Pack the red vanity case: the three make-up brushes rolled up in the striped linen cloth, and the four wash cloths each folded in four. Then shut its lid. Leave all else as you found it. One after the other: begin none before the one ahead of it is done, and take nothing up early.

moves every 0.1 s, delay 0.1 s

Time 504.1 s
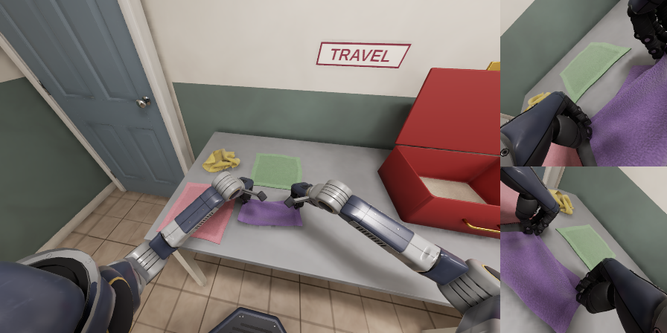C543 R548641343499600504481496598000t514538624i522552626m502552626r487547622l472549609e613601264 L501648355501600503465503406000t516464624i521449626m503450626r488453621l472451610e432627285 E512543

hold
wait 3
Lt504465483
L500497500t503474488i499515493m501505496r499495501l499495500
L500495500500502500500t500493497i500497499m500492499r499485502l498487501
L499495500499504500500t500509500i501485501m500482500r499480502l499482500
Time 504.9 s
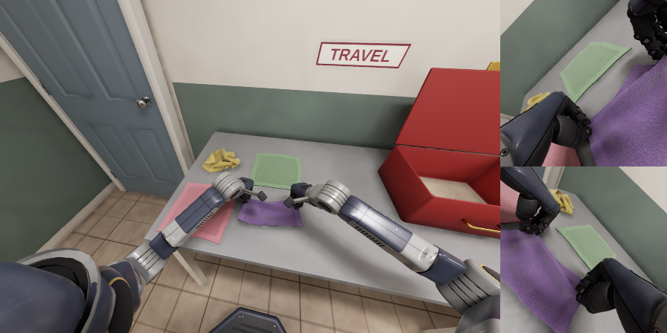C543 R548642343500600504482496598000t514538624i522552626m502552626r487547622l472549609e613601264 L501648355501600503464503407000t515463624i518448626m503449626r487451622l472449610e432627285 E512543

L499495500499504500500t500514500i503482500m501483500r500486500l501482500
L500495500499504500500t500517501i503483499m501485500r501492499l502489499
L500494500500507500500t500508501i501493499m500494500r501494499l502494499
L500495500500509500500m500498500
L500495501500510500500t500499500m500501500
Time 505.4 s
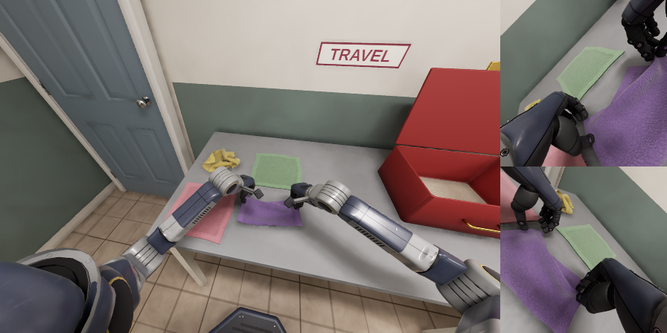C543 R548642343500600504482496598000t514537624i522552626m502552626r487547622l472549609e613601264 L501645356501600502453502412032t515477624i521429625m504429625r487431622l473429609e430625288 E512543

L501495501500511501500l500499500
L501495501499511501500t500499500i500501500
L501495501499511500500
L501495501500512500500
L500495502500511500500
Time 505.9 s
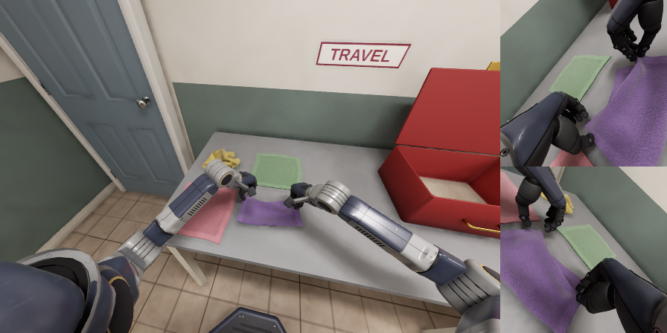C543 R548642343500600504482496598000t514537624i522552626m502552626r487547622l472549609e613601264 L501642357500600501435500424030t515476624i521431625m504430625r487430622l473428609e428621292 E512543

L500496501500508500500
L501497500500506500500
hold
hold
hold
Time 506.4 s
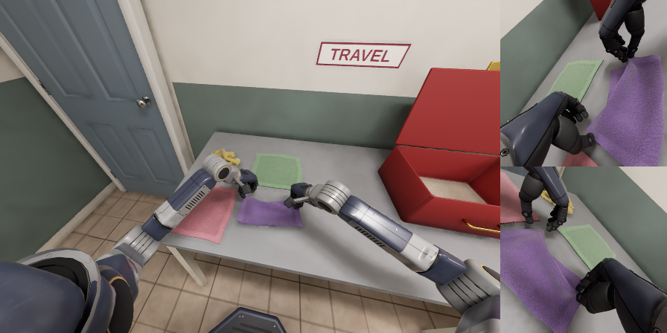C543 R548642343500600504482496598000t514537624i522552626m502552626r487547622l472549609e613601264 L502641357500600501428500431030t515476624i521431625m504430625r487430622l473428609e427620293 E512543

hold
R500496496
R500492493
R500487491
R500484490
R500484490
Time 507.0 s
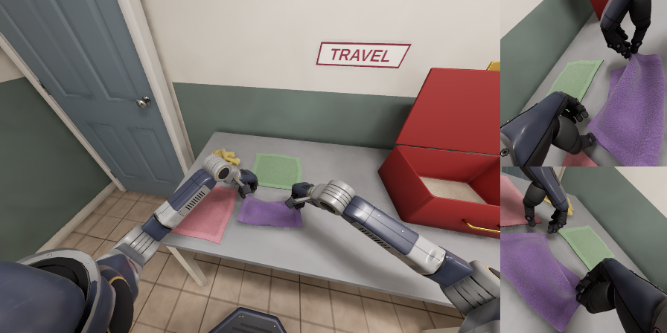C543 R548637339500600504482496598000t514538624i522552626m502552626r487547622l472549609e614600263 L502641357500600501428500431030t515476624i521431625m504430625r487430622l473428609e427620293 E512543

R500484489
R499483489499500500500
R499483491e504490503
R499487493e504491502
R500491495
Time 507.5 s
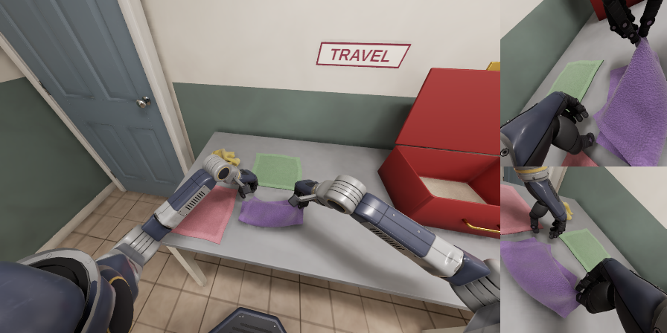C543 R548629335500600503482497598000t514537624i522552626m502552626r487547622l472549609e616596263 L502641357500600501428500430030t515476624i521431625m504430625r487430622l473428609e427620293 E512543

R500495497
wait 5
R499499499
hold
hold
hold
R499500493
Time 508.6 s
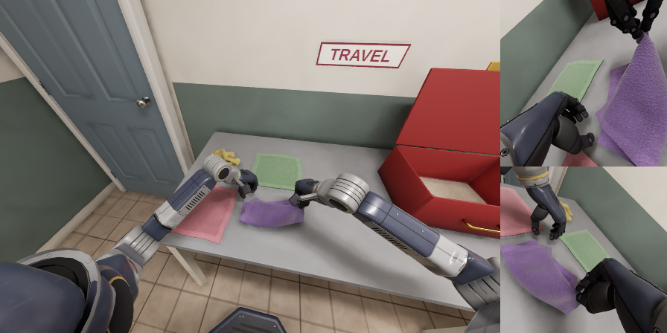C543 R548627334500600503482497598000t514537624i522552626m502552626r487547622l472549609e616596263 L502641357500600501428500430030t515476624i521431625m504430625r487430622l473428609e427620293 E512543

R498500486
R498499479501500501500
R498499475
R497500475e504503490
R496502476e504502491 Le498497503
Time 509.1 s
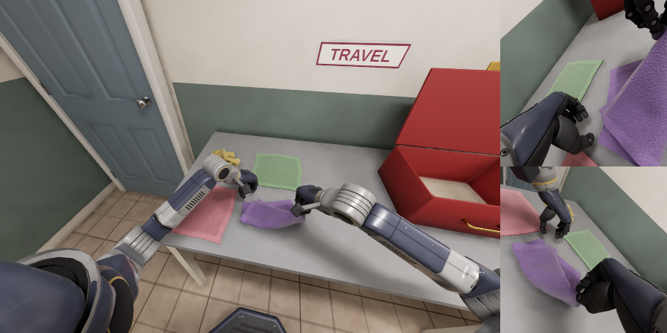C543 R547627326499600504482496598000t514538624i522552626m502552626r487547622l472549609e618598258 L502641357500600501428500430030t515476624i521431625m504430625r487430622l473428609e427620293 E512543

R497507476
R497511477
R498514479
R498516481
R498519483
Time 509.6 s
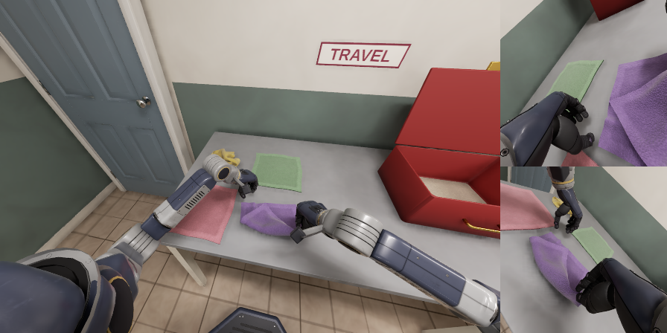C543 R545633313499600504482496598000t514538624i522552626m502552626r487547622l472549609e619603249 L502641357500600501428500431030t515476624i521431625m504430625r487430622l473428609e427619294 E512543

R498520486
R498517490e500504490
R499512494
R500506497
hold
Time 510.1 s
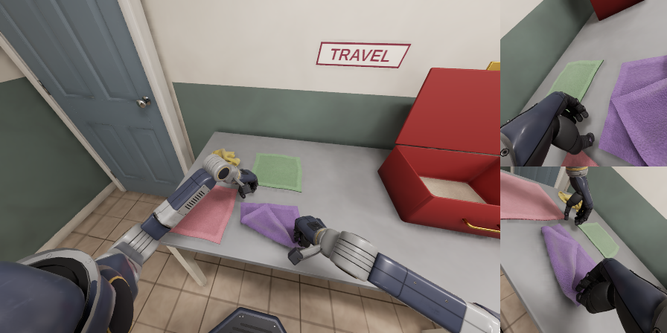C543 R544642307499600504482496598000t514537624i522552626m502552626r487547622l472549609e619606243 L502641357500600501428500430030t515476624i521431625m504430625r487430622l473428609e427619294 E512543

hold
hold
R500498498t505532485i497481491m503491495r500502500l500502500
R500496497500500499500t503515493i499495497m502501497r500508500l498509501
R500494498t501495499i499513500m501513499r499517500l499520501
R500494500t500487500i498512499m500516500r500519500l500520500
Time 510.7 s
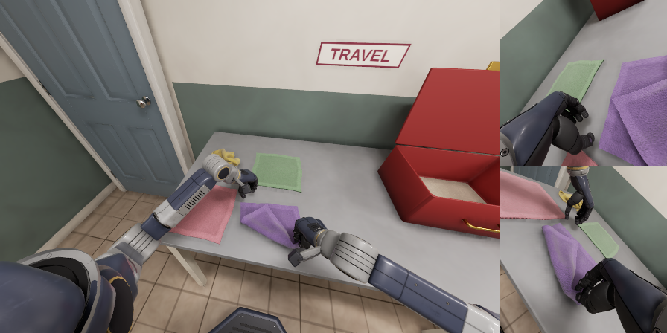C543 R545640307499600504482496598002t514538623i522555626m504557625r487554622l471557610e619605244 L502641357500600501428500431030t515476624i521431625m504430625r487430622l473428609e427619294 E512543

R500493501t501483501i499517499m500515500
R500493501t500488501i500511499m500508500r501508500
R500494502t500496501i500505500m500502500
R500495502m500499500
Rt500501500
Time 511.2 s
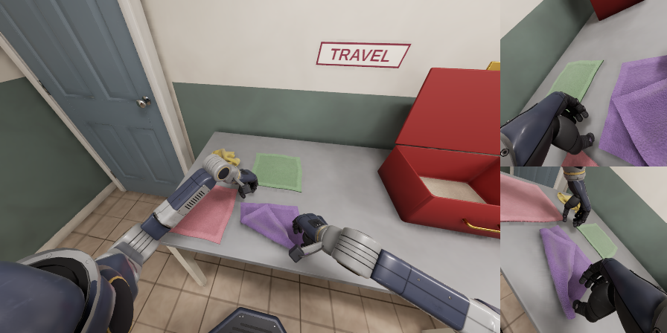C543 R545637308500600504482496598032t515523625i521570625m504570625r488569622l472571610e619605245 L502641357500600501428500430030t515476624i521431625m504430625r487430622l473428609e427619294 E512543

R500499500
hold
hold
R500497507 L499499497500498500500
R501494516 L498499494500494499500
R502494523 L497500491500491499500
